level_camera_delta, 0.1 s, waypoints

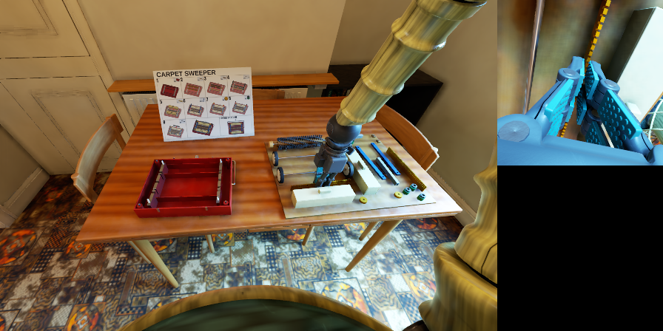R 259 557 483, -1 100 0, 13 1 -99, 5. Base. Head -8 44. Camera 1372, 0 70 71, 100 0 0

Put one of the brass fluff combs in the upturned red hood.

R499501501499501500495 B500500501 E499500
